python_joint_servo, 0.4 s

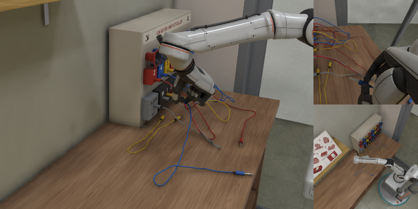R joints -32 31 73 -75 128 123, 613 170 174, 35 -19 -92, -61 -79 -7, 0, tips 24 52 154, 26 79 157, 9 64 89, -14 61 80, -31 59 72. Torso joints 425. Base. Camera 166 1379 684, 39 -84 -37, -90 -43 4
arm.servo_j([-0.565, 0.547, 1.266, -1.313, 2.232, 2.150])
arm.gripper.move(0.000)
arm.move_thumb(0.024, 0.052, 0.154)
arm.move_index(0.026, 0.079, 0.157)
arm.move_middle(0.009, 0.064, 0.089)
arm.move_ring(-0.014, 0.061, 0.080)
arm.move_little(-0.031, 0.059, 0.072)
torso.move(0.425)
base.move(0.000, 0.000, 0.000)

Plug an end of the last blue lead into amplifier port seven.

arm.servo_j([-0.421, 0.419, 1.372, -1.293, 2.049, 2.047])
arm.move_thumb(0.026, 0.064, 0.149)
arm.move_index(0.028, 0.067, 0.150)
arm.move_ring(-0.014, 0.061, 0.079)
arm.move_little(-0.030, 0.059, 0.073)
